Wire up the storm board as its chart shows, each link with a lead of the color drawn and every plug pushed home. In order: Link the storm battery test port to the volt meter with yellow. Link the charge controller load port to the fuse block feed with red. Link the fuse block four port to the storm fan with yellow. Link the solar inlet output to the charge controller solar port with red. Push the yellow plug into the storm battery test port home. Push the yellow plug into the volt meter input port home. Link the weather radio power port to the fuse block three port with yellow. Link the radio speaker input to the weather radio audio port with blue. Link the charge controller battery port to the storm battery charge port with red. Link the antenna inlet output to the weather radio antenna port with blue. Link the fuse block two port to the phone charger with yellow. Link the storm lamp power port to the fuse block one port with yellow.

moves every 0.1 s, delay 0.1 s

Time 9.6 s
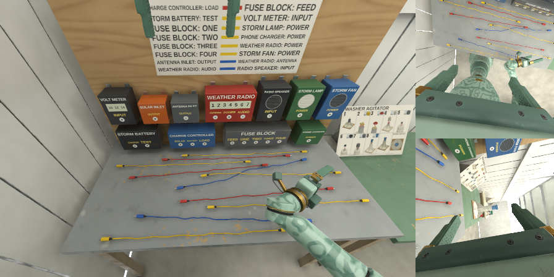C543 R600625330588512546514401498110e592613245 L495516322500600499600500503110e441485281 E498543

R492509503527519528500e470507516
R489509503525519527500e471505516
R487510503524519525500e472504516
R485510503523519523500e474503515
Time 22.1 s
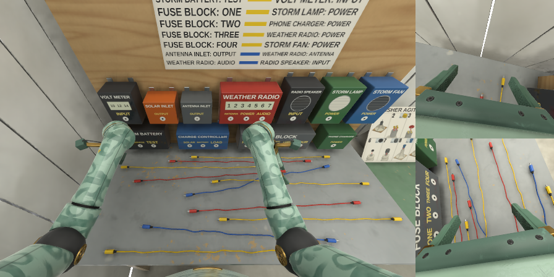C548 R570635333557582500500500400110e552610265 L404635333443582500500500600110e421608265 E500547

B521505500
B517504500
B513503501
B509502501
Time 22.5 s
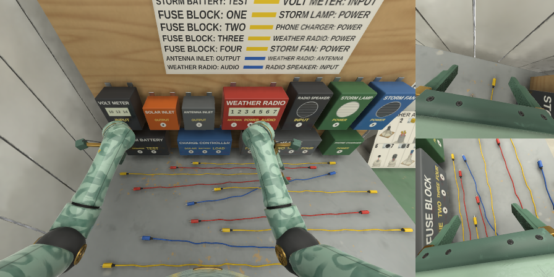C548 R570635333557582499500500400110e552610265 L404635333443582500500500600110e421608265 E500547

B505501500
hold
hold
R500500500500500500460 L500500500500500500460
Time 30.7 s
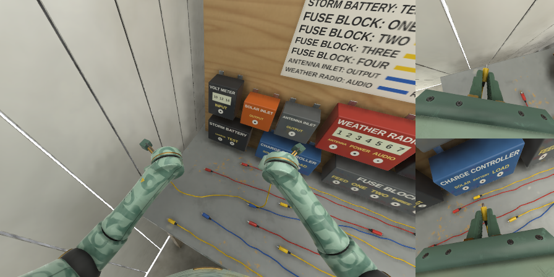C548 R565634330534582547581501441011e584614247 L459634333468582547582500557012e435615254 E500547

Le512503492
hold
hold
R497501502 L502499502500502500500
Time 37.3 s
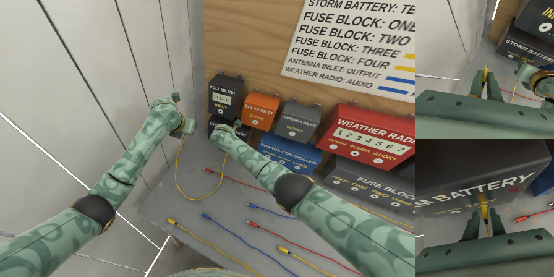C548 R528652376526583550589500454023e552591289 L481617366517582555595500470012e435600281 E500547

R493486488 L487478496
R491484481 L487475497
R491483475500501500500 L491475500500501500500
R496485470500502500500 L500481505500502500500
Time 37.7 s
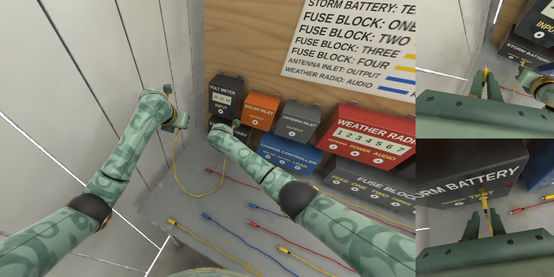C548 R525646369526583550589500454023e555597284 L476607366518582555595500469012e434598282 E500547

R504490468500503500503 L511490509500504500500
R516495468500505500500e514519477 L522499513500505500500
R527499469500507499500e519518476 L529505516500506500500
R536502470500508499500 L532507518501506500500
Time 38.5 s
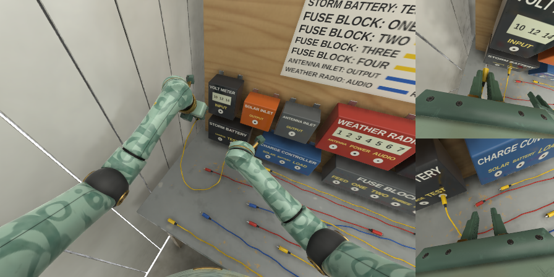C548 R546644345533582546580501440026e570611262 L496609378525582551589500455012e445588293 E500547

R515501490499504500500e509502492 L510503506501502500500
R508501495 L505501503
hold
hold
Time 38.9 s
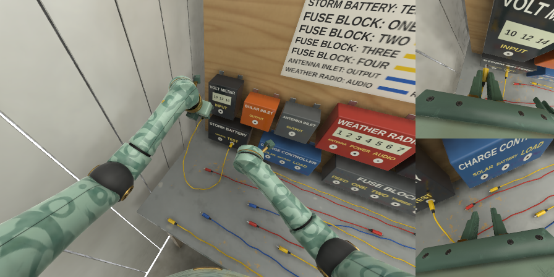C548 R550645342535583544578500438026e573612260 L499610380526582552589501454012e447586294 E500547

hold
hold
hold
L500499499
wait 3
L505500499499501500500
L511500499
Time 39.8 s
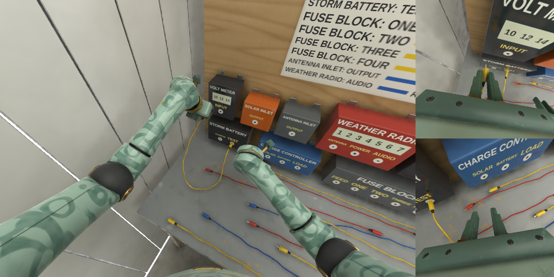C548 R550645342535583544578500438026e573612260 L500610380526582551588500453012e448586294 E500547

L520501499499500500500
L526501499
L525501501
L520501503499500500500
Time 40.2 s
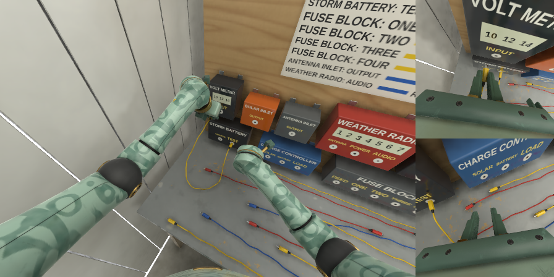C548 R550645342535583544578500438026e573612260 L510611380526583550588500453012e455583295 E500547

L513500506
L507499508
L505498508
L504499508
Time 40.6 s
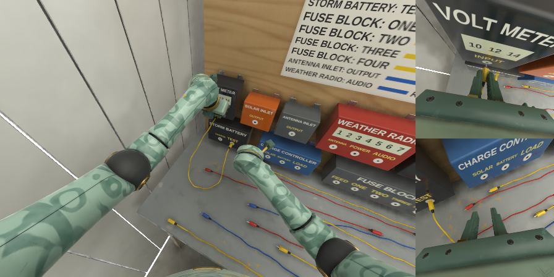C548 R550645342535583544578500438026e573612260 L514611383526583549588500453012e459577297 E500547

L504499508
L505500509
L505500509
L505500508
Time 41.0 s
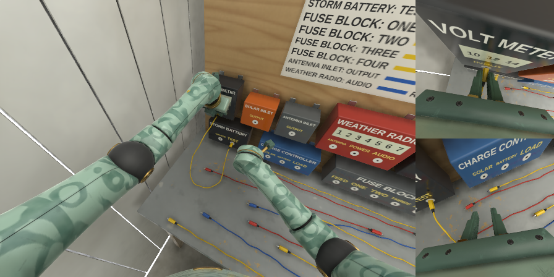C547 R550644342535583544578500438026e573612261 L515611386526584548588500453012e462573299 E500547

hold
hold
R501501502500500500500
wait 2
L502500502
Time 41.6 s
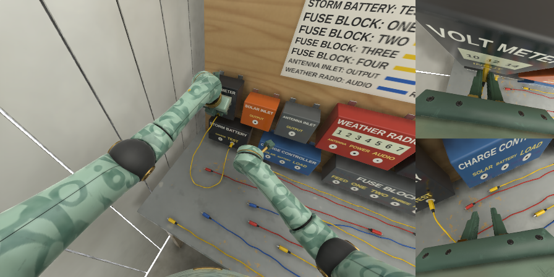C547 R550644342535582544578500438026e573612261 L515611386526584548588500453012e463572300 E500547

L500500498
R500500500 L500500497
hold
L500500498
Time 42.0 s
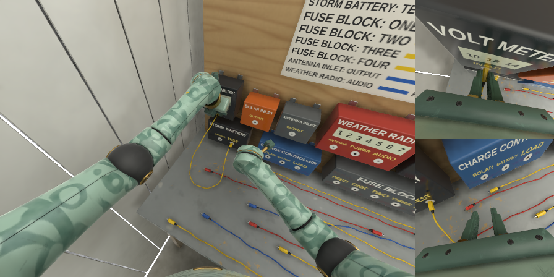C548 R550645342535583544578500438026e573612260 L515611385526583550589500454012e461575297 E500547

hold
L500499499500500500500
hold
hold
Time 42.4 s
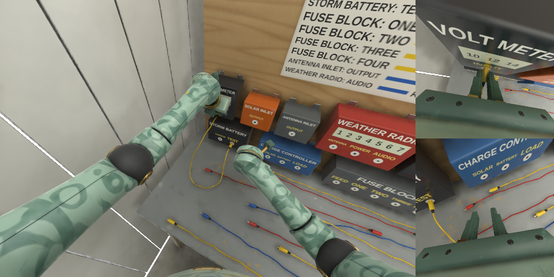C548 R550644342535583544578500438026e573612260 L515611385526583550589500454012e461575298 E500547

hold
L500499499500500500512
hold
R500499499500500500503
R503500498 L498498498
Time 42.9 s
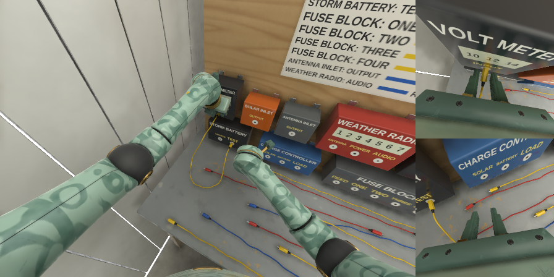C548 R550644342535583544578500438026e573612260 L515611385526583550589500454024e461575298 E500547

R506500496500501500500 L496495495
R512501491500502500500 L495490490
R518501487500504500500 L493485485
R524501484500505499500 L489484479
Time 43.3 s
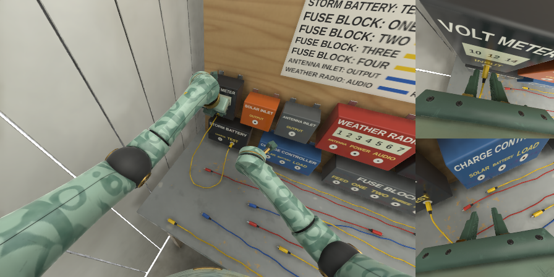C548 R553645339536583543577500436029e576613256 L513608382526583550589500454024e458579296 E500547

R528501482501505499503 L485484473499499500503
R530502480501505500500e521501480 L481490467499497500500
R530502480500506500500e520500481 L479498462500493500500
R530502480500506500500e518499481 L477508460500488500500
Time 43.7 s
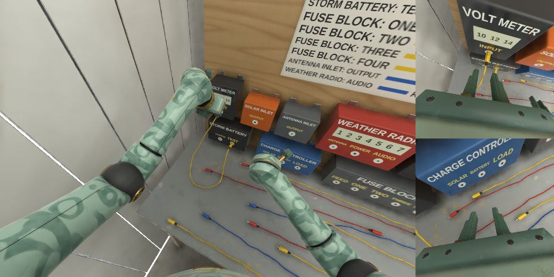C548 R565646331539582541572501430032e583614248 L506602370525582551590500456027e452591289 E500547

R530502480500506500500e517498480 L475516459500485500504
R530502480500506499500e517497480 L474521458499483501500
R530502480500506499503 L474524457499481501503
R530502480500506500500 L474525458500480500500
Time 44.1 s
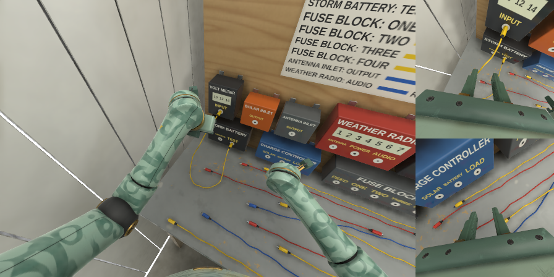C548 R578647323543582538565500424034e591613239 L495609352513582555597500478034e449605273 E500547

R530502480500505500500 L474525458500480500500
R530502481500505499500 L473525457500480501500e494521456
R530501481500506499500 L473524457500481501500e493518457
R527501482500506500500e517491484 L476522461500483501500e494514459
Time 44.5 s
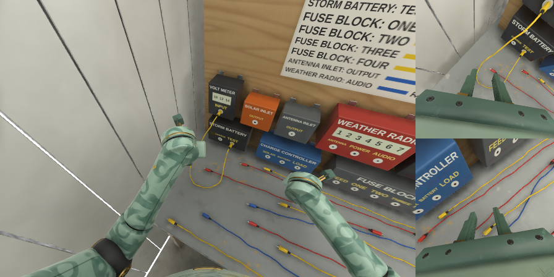C548 R592648315546582534559500419035e598610230 L484619334497582557600499506034e446615254 E500547

R523501485500505500500 L479520466499484501503e495509464
R518501489 L484515475499488501500e496505473
R512501492499502500500 L489510484500492500500
L494505492500496500500
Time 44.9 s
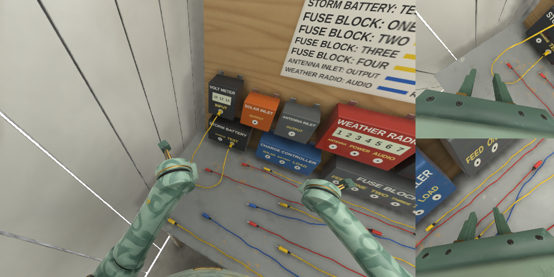C548 R601649309548582531554500416035e604606225 L476627322485582555597500526037e444618242 E500547

R501500499 L498502497
hold
hold
hold
R500499500
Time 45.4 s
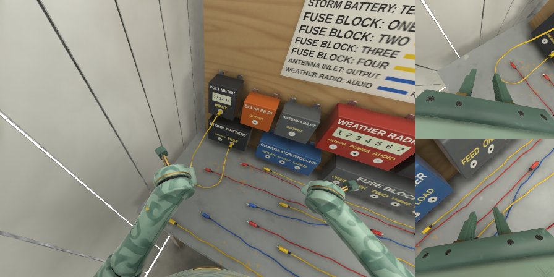C548 R602649308548582530553500415035e604606225 L475628320484582555596500528037e444618241 E500547

hold
R501499500 L501500500
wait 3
B500499497
B499493489
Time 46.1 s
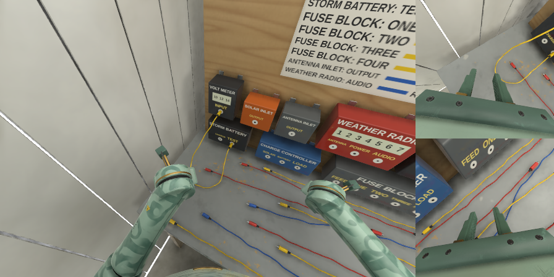C548 R602648308548582530553500415035e604606225 L476628320484582555596500528037e444618241 E500547

B498485475
B496476461
B494469448
B493464439
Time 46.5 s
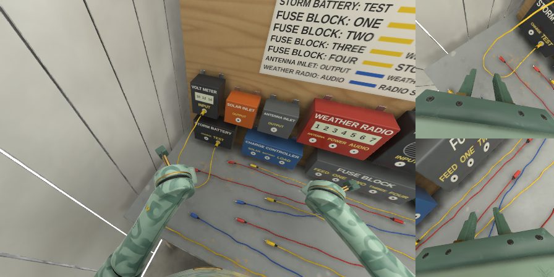C548 R602648308548582530553500415035e604606225 L476628320484582555596500528037e444618241 E500547

B492460433
B492458430
B492459431
B492462436
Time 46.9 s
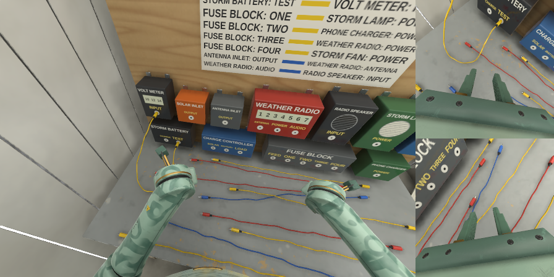C548 R602649308548582530553500415035e603606225 L475628320484582555596500528037e444618241 E500547

B493466444
B495473454
B497481468
B499489483
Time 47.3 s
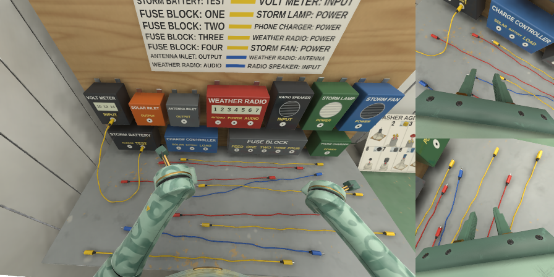C548 R601649308548582531553500416035e603606225 L475628321484582555596500528037e443618242 E500547

hold
hold
hold
hold
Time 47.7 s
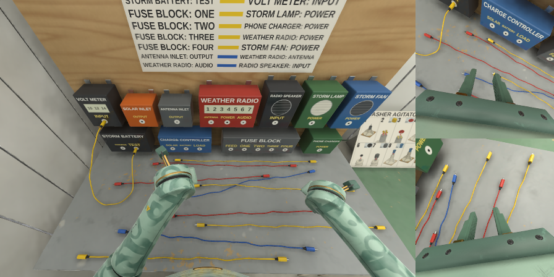C548 R602648308548582530553500415035e604606225 L476628320484582555596500528037e444618241 E500547

L500500500
R500500504 L495502503500498500500
R500500509500501500500 L490505506500496500500
R500502516 L483509511500493500500
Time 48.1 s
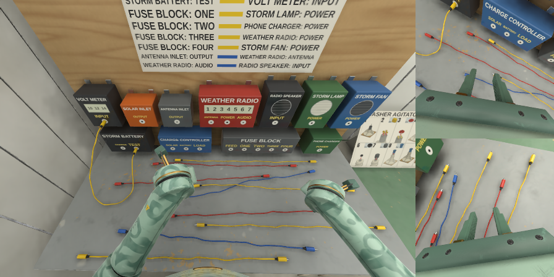C548 R602649310548582530553500415035e604606226 L474628321483582555595500530037e444618242 E500547

R501503523500502500500 L476513516500489500500
R502503530500503500500 L468517521500486500500
R502503534500503500497e491502533 L463519524500484500500e487497514
R501504536500503500500e492500535 L461520525501484500500
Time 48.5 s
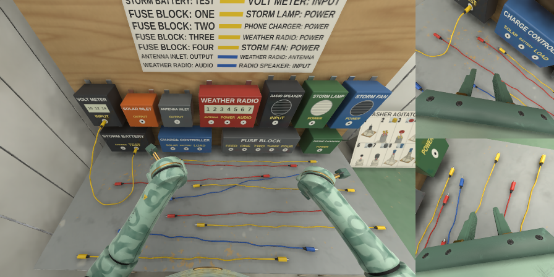C548 R602650322550582528550500413032e599609238 L461636330472582550587500549037e440617246 E500547

R502504536501503500500 L461521525501484500500
R502504536501503500500 L463521525500483500500
R501504537 L465520527500483500500
R501504537500502500500 L471519530501484500500
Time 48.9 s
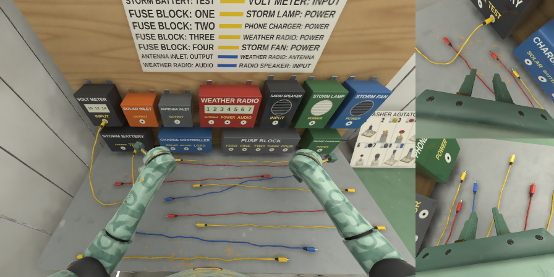C548 R603652338551582526546500411032e594608254 L445645342461582541572500569037e437615255 E500547

R502503535500503500500 L478517533501485500500
R501503531501503500500e492488532 L487514533500487500500e505484536
R501503526501502500500 L494512529500490500500
R501502519 L499508522501494500500
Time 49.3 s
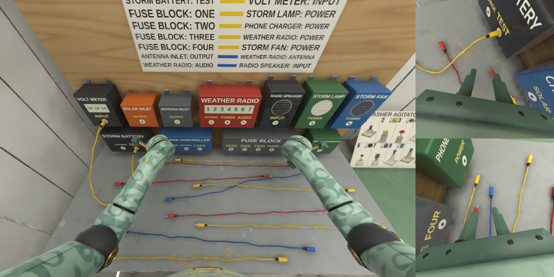C548 R604654352552582524542499409032e590603267 L438652355453582532557501582037e440608269 E500547

R500500512 L501504515501496500500
R500499505 L501501507
hold
hold
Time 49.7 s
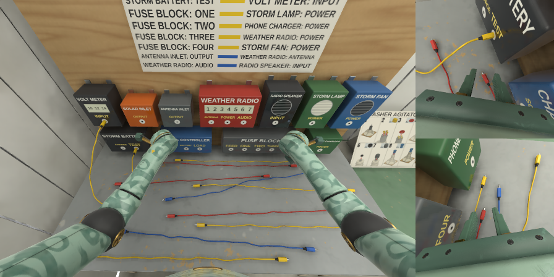C548 R604654355552582524542500409032e589602271 L438654360451582531554500584037e441605274 E500547

R501500499500501500500
hold
hold
R499499500
hold
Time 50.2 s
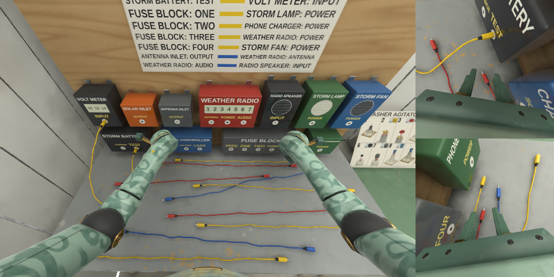C548 R604654355552582524541500409032e588602271 L438654360452582531554500584037e441605274 E500547

hold
L501499499
R500500499
hold
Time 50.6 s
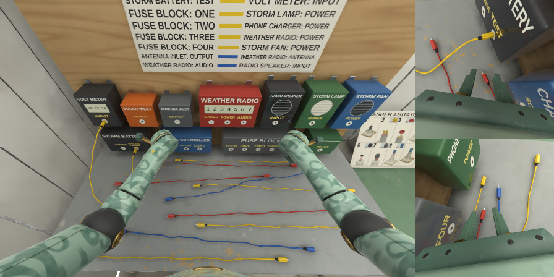C548 R604654355552582524541500409032e588602271 L438653359452582531554500584037e441605274 E500547

hold
hold
R499504501500498500503 L500505501501499499500
R499510503500496500500 L501511502501498499500
R499518505500494501500 L503519503502496499500
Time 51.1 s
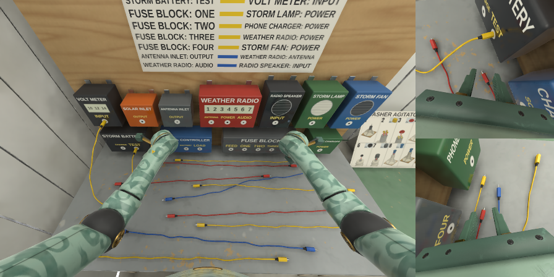C548 R604656355552582525543500410035e588602271 L438655360452582531553499585037e442605275 E500547

R499523506500493501500 L504524504503496498500
R499522505501494500500 L503524503503497498500
R499519503501496500500 L502520502502498499500
R499514501 L501515500
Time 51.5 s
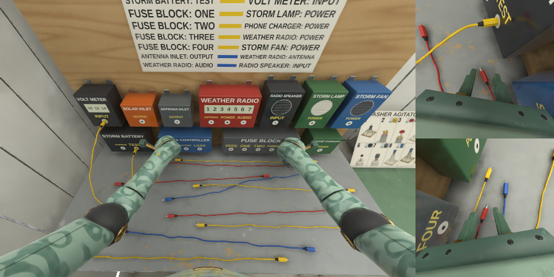C548 R603665358549582529551500414035e588601272 L440665361452582531549495587037e444603278 E500547

R499510500 L500510500
R499506499 L500506499500500499500
R500503499 L500503499
R500501499
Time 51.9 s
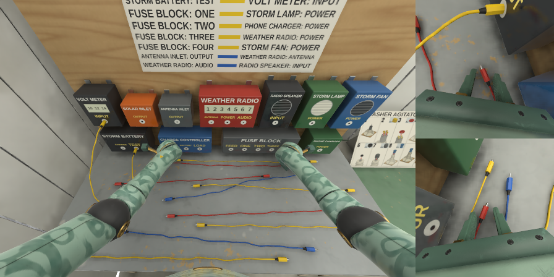C548 R603669358549582530551500414035e587601273 L440669361452582531548495588037e444602279 E500547

R500500500 L501500500
hold
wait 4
R501500499
hold
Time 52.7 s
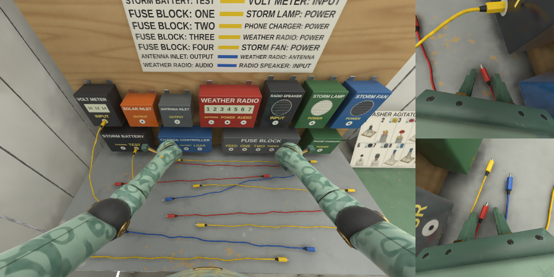C548 R603669358549582530551500414035e587601273 L440669361452582531548495588037e444602279 E500547

hold
hold
R500500500500500500465 L500500500500500500464
hold
hold
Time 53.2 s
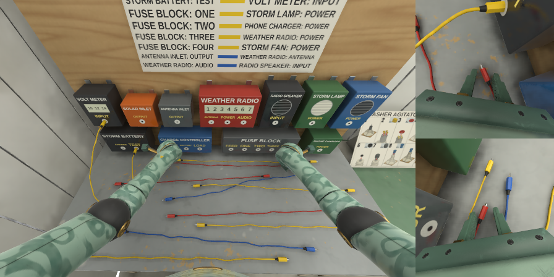C548 R603669358549582530551500414017e587601273 L440669362452582531548495587012e445602279 E500547

hold
R500498499 L499498499
R500495498 L500495498
R497490495500499500500 L501489495500501500500
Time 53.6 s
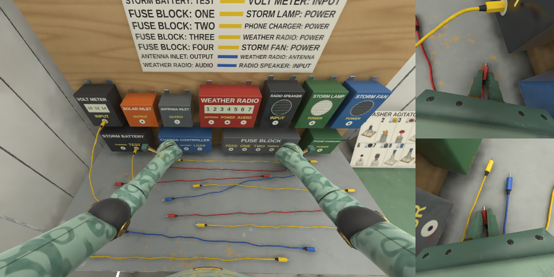C548 R603669358549582530551500414011e587601273 L440669361452582531548495588012e444602278 E500547

R493485492500498500500 L501483491500502500500
R487482487500496500500 L501477487500505501500e489514480
R480480483500492500500e512507478 L500472482499508501500e486515475
R472480479500488499500e512508474 L499468477499512501500e484516469
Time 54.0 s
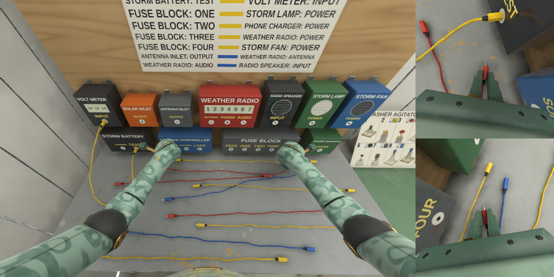C548 R599662353547582532556501417011e591604265 L441661357454582534553495585012e440608269 E500547

R465482475499486499500e509509473 L497466474499515502500e482516467
R460484473499484500500e507508473 L497466472498517502500e481513468
R459485473499483500500e507506475 L497466471498518502500e480510470
R462486474499483500500 L497468473498517502500
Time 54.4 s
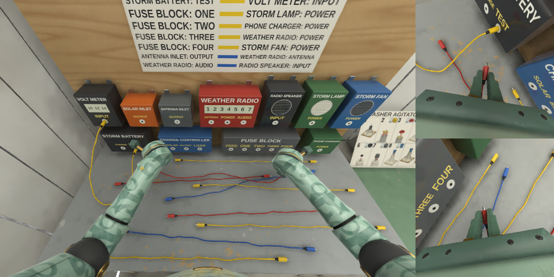C548 R584655343539582542573500431011e595607254 L440646346462582543571497570012e432614255 E500547

R466488477500485500500 L497472476498515502500
R473490482500489500500 L497478482499512501500
R482494488499492500500 L498486488499508501500
R489497493499495500500 L499492493499504501500
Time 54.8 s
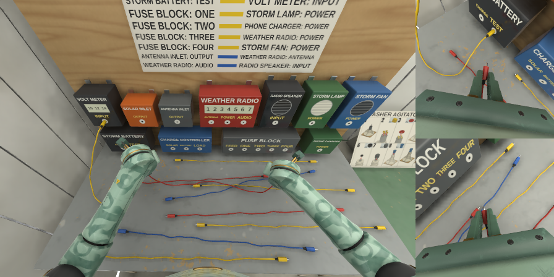C548 R571649334531582549584500446011e596609248 L439635337470582549584499554012e427615248 E500547

hold
hold
hold
hold
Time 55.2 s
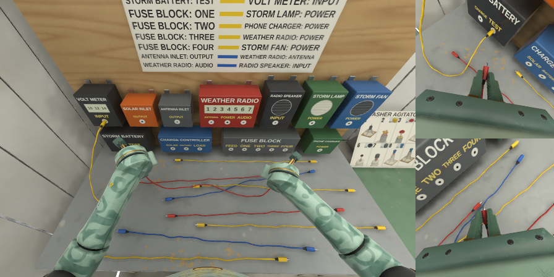C548 R569649333529582549586500449011e596609247 L439634335470582549585500552012e427615247 E500547

B501499499
B505495498
B510489496
B514486494
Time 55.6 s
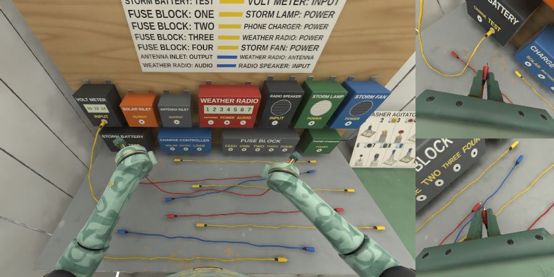C547 R570649333529582549586500449011e597609248 L439634336470582549585500552012e428615249 E500547

B513488494
B507493497
hold
hold
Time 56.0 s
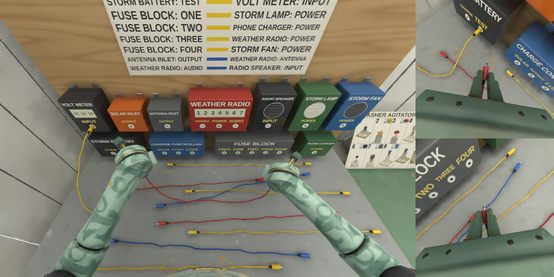C548 R569649333529582549586500449011e595609247 L439634335470582548585501552012e426615247 E500547

hold
hold
hold
L499499499
